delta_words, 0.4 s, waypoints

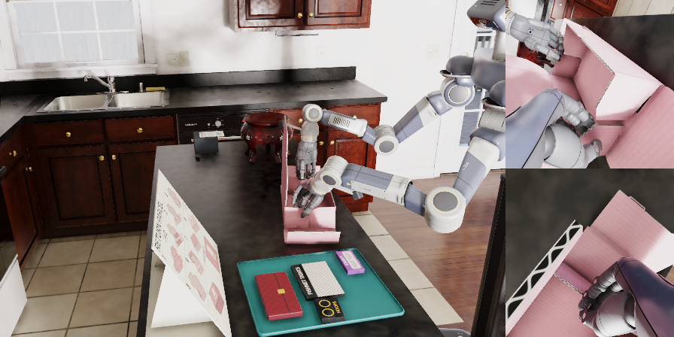R 165 672 1588, -10 64 -76, -7 76 64, 0, tips 13 38 124, 21 46 122, 4 45 123, -11 45 119, -25 49 108. L 149 688 1336, -46 88 6, -11 0 -99, 10, tips 17 -37 123, 21 -62 125, 4 -61 125, -12 -60 123, -27 -60 108. Base. Camera 750, -1 37 93, 100 2 0

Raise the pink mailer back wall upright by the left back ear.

R right 1 down 15 near 1 tipright 1t499505498i502510503m499505502r499507503l498504502 L right 13 up 51 near 10 tipaway 4 ccw 15 tipright 7 open 16t498510501i500494500m500493500r500492499l500490501 B500500500
